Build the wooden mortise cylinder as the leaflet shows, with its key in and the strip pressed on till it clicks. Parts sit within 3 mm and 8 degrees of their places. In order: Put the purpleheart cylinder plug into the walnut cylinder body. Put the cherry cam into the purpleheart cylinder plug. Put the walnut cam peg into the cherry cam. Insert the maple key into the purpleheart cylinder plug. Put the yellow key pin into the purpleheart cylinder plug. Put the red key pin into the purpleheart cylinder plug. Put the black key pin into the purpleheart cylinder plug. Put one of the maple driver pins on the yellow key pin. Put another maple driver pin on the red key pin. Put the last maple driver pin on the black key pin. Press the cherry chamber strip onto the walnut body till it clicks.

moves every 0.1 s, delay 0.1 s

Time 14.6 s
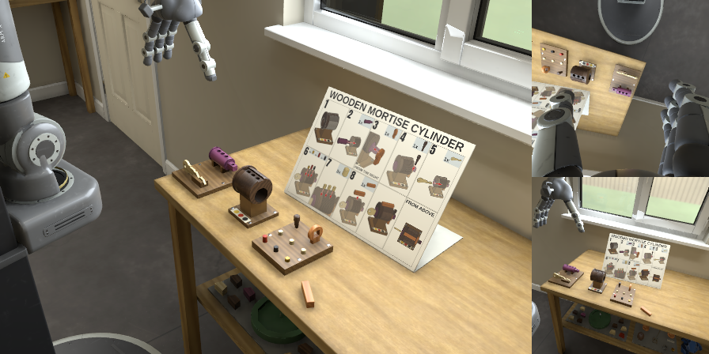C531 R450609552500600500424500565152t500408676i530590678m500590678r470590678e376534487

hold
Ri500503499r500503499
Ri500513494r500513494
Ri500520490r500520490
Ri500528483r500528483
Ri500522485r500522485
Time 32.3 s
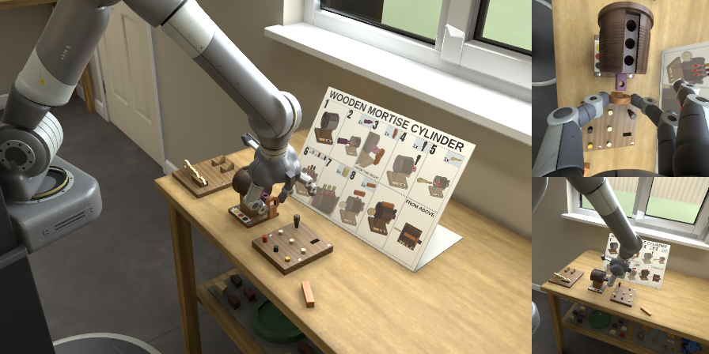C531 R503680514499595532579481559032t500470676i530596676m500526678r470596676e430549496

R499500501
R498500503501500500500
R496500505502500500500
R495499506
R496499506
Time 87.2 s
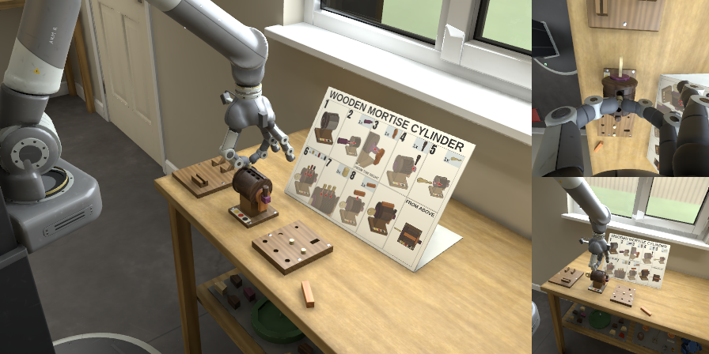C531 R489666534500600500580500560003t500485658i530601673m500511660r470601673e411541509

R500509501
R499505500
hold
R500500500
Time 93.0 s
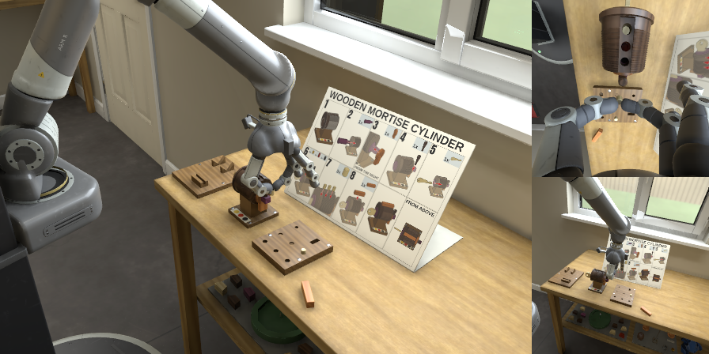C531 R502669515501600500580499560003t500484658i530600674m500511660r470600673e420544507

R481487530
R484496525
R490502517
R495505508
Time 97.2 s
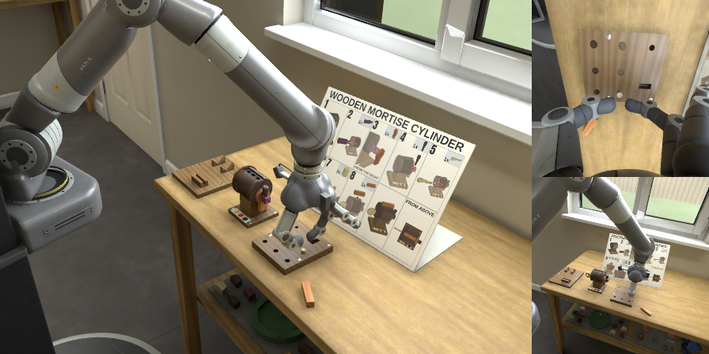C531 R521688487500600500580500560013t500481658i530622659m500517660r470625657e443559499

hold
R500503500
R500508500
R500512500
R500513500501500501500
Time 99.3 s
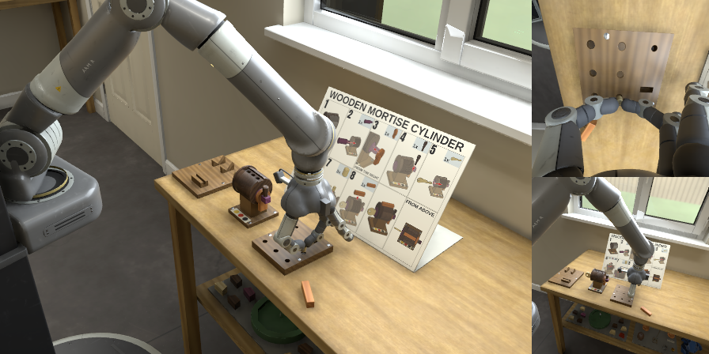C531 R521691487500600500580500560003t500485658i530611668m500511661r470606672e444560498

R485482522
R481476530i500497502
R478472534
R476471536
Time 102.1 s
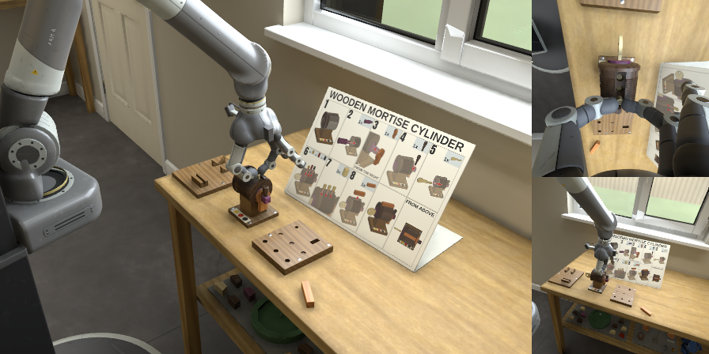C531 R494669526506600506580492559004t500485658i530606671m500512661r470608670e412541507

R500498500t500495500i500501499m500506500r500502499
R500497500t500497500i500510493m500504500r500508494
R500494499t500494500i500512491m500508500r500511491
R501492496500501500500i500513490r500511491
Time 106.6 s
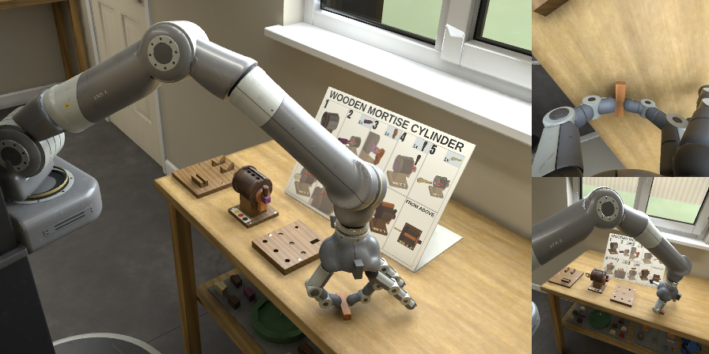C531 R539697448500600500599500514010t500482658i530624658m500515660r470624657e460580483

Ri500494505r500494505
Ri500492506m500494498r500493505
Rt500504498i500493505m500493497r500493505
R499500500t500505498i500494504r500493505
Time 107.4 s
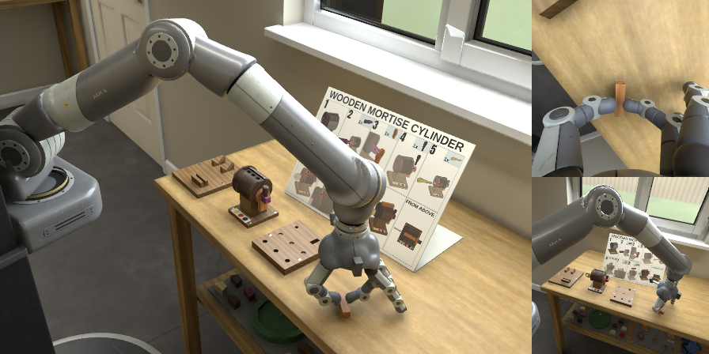C531 R538695449500600500599500514009t500482658i530607670m500514660r470606671e459578484

R481482534500494500500
R478480540500493500500i500496502r500495502
R476479543500493501500i500495502
R476479544500493501500r500497501
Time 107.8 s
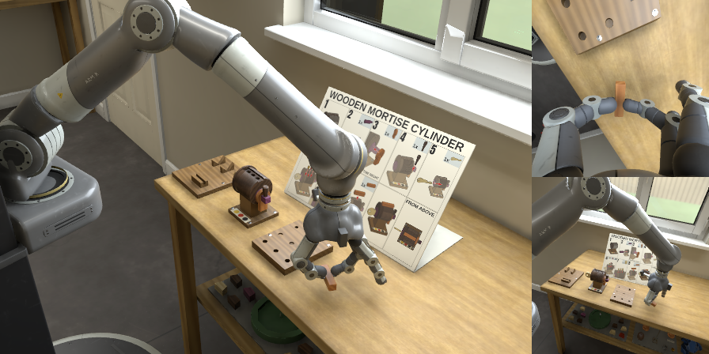C531 R529686465501600500597499525008t500482658i530598675m500514660r470598675e448563493

R476480544500492501500r500497501
R476480544501492501500
R476480543501493501500
R476479543500493501500
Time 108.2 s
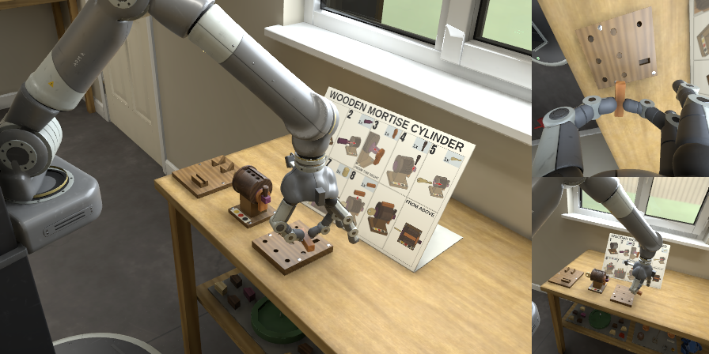C531 R520678482501600500594499534008t500482658i530595676m500514660r470595676e438555499

R476480543500492501500
R476481544500492501500
R476482544501493501500
R475483544500493501500
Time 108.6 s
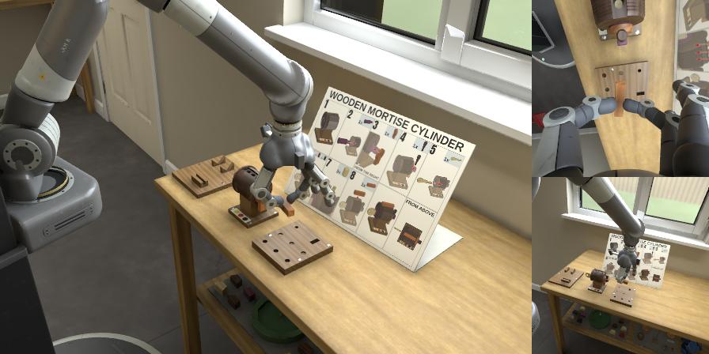C531 R509669501500600500589500545008t500482658i530595676m500514660r470595676e425547504

R475486545500492500500
R475489544500492500500
R478493538500494501500
R482496531500495501500
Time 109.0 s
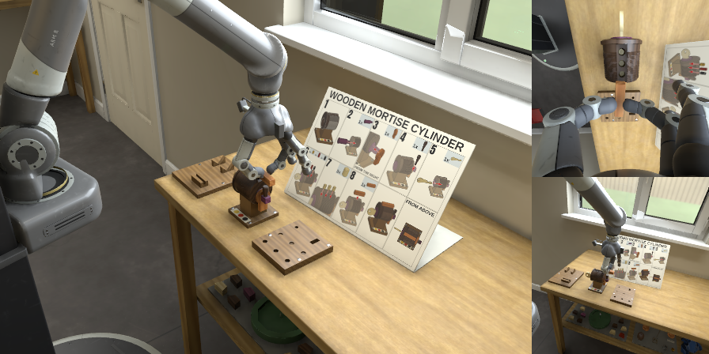C531 R496663522501600500583499556008t500482658i530595676m500514660r470595676e412541508

R489502520
R495505509500498500500
R499504503
hold
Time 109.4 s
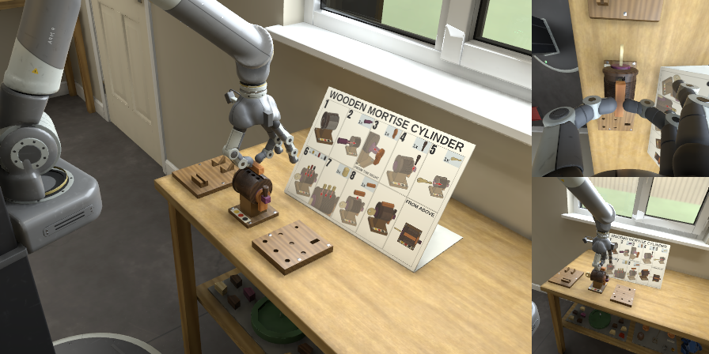C531 R492663530500600500580500560008t500482658i530595676m500514660r470595676e411541509

R500500500
hold
R500501499
R499504500500500499500
R499508500500500498500
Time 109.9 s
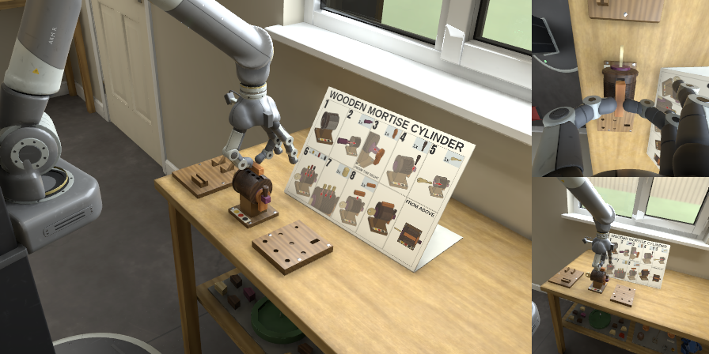C531 R492664530500600500580500560008t500482658i530595676m500514660r470595676e411541509

R499510500
R500510500500499499500
R500509500
R500508500
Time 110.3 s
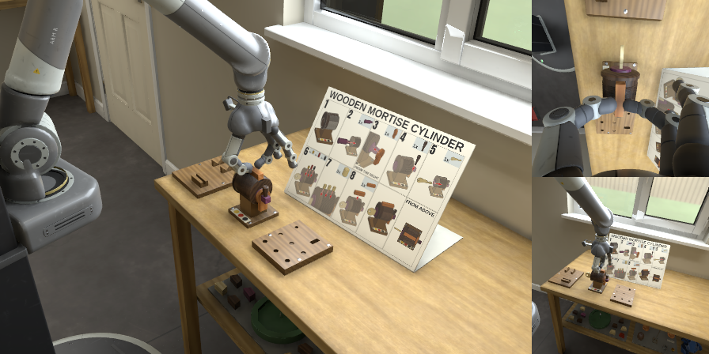C531 R492668530502600500580498560009t500482658i530595676m500514660r470595676e412541509

R500509500
hold
hold
R500509500
R500510500
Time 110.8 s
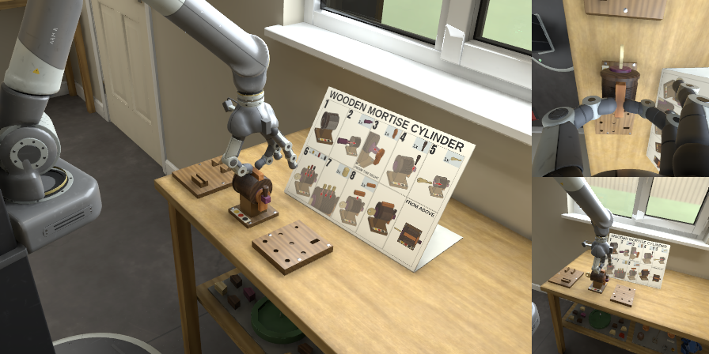C531 R492668530503600500580498560009t500482657i530595676m500514659r470595676e412541509

R500511500
R500511500
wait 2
R500507500
R500503500
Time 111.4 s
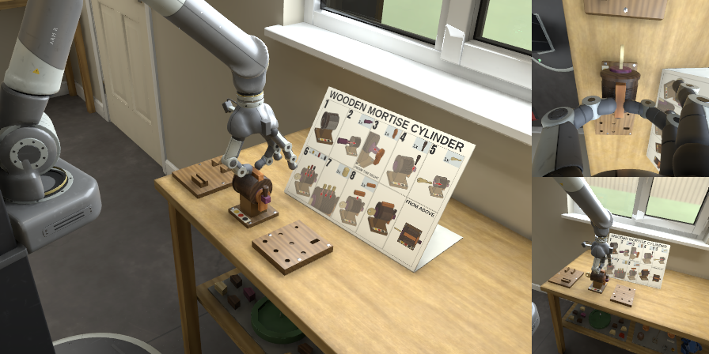C531 R492668530503600500580497560009t500482656i530595676m500515658r470595676e412541510

R500499500
R500496500
hold
R500497500
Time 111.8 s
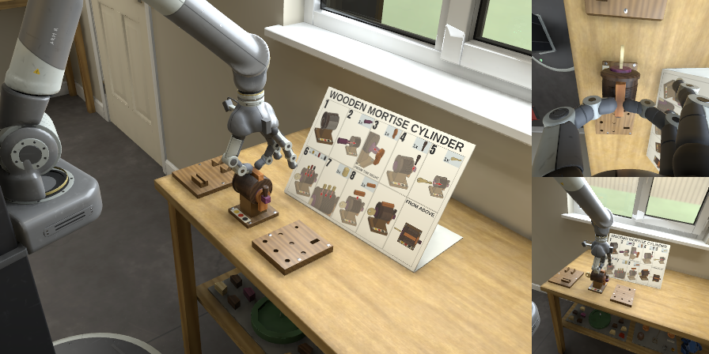C531 R492668530503600500580498560008t500482658i530595676m500514660r470595676e412541509

Rm500490495
hold
R500500500
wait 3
R500499500m500491495
Rt500502499m500496498
Rt500499500m500501500
R500498500
R500494499t500498500m500502500
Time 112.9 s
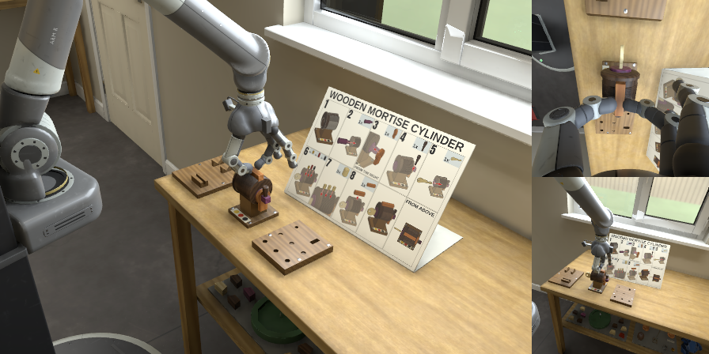C531 R492667530503600500580498560009t500482659i530595676m500514661r470595676e412541509

R500489499t500496500m500504500
R500480500t500489500i500514493m500511500r500514493
R500470500t500483500i500517491m500519500r500517491
R500461500t500484501i500517490m500517501r500517490
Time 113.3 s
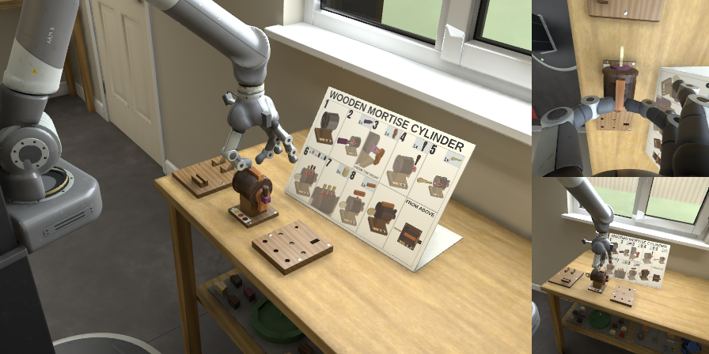C531 R492662530503600500580498561017t500478659i530597675m500518661r470598675e409540508

R500456500i500516489r500516489
R500460500i500514490r500513490
R500467500i500510492m500502500r500509492
R500477500t500499500
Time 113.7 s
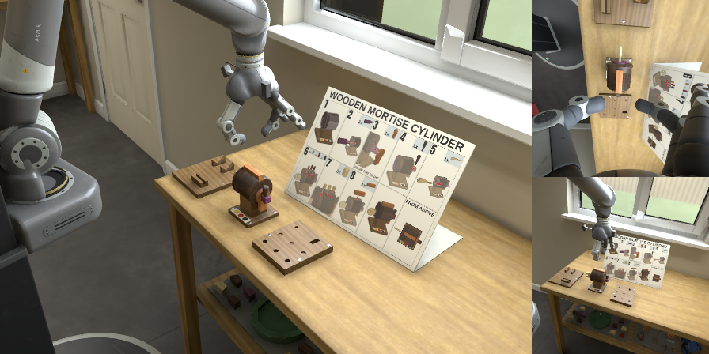C531 R492644529503600500580497561048t500463659i530620661m500535662r470621661e402537504

R500486500i500502498r500503497
R500494501i500504496r500503497
Rr500503497
R501500500
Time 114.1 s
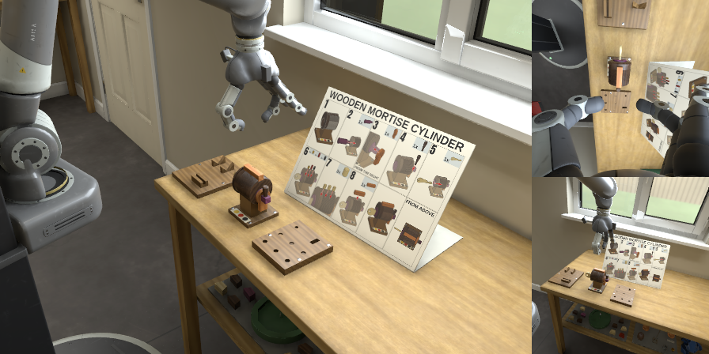C531 R492637530503600500580498560050t500462659i530621660m500535662r470619662e400537503

Ri500505496r500503497
Rr500503497
Ri500503497
Rr500505496
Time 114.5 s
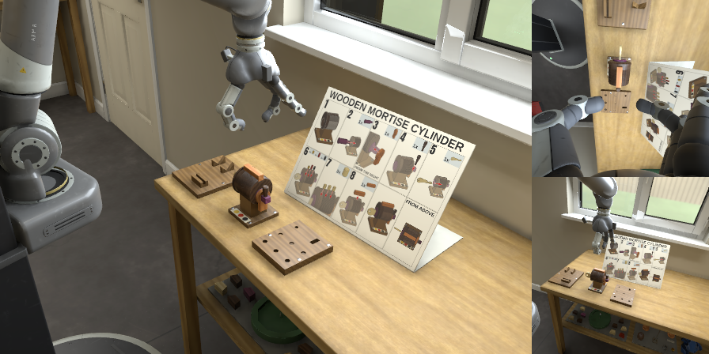C531 R492637530503600500580498560050t500462659i530625657m500535662r470616665e400537504

Ri500499500r500506495
hold
Rr500505496
Ri500501500r500505496
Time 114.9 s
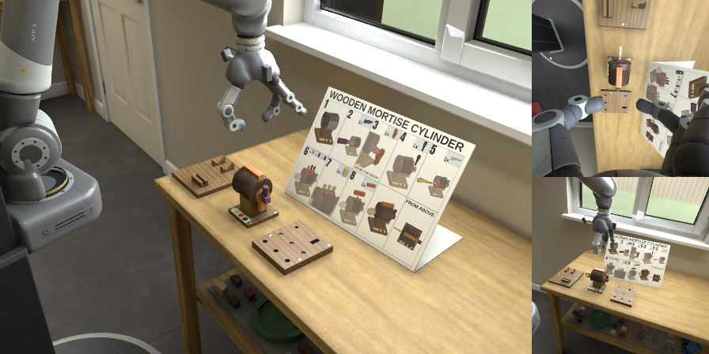C531 R492637530503600500580498560050t500462659i530624657m500535662r470618663e400537504

Ri500500501r500505496
Ri500500501r500504496
hold
Rr500503497
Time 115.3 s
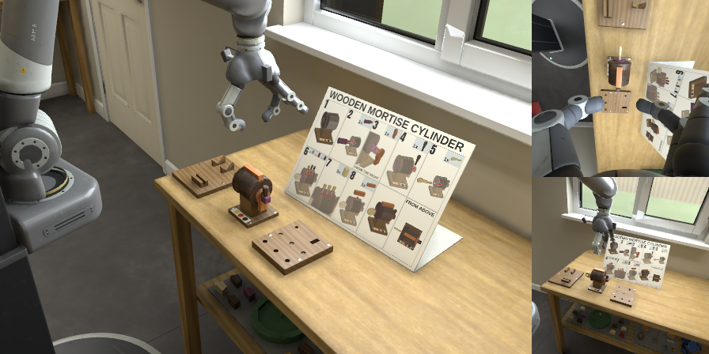C531 R492637530503600500580498560050t500462659i530625657m500535662r470622659e400537504

Ri500501499r500503497
hold
hold
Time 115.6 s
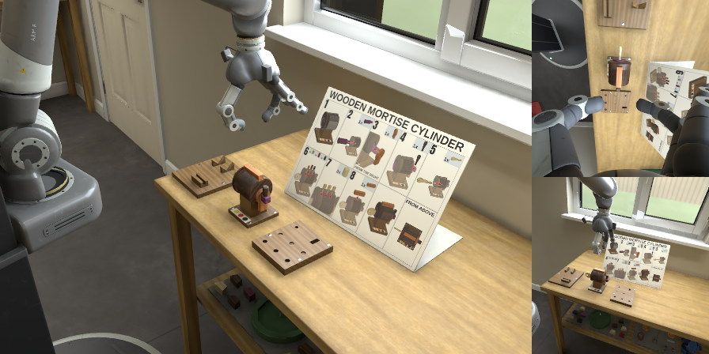C531 R492637530503600500580498561050t500462659i530623658m500535662r470621660e400537504

hold
Rr500503497
hold
hold
Rr500503497
hold
Rr500503497
Rr500507494
hold
Rr500508493
Rr500503497
done
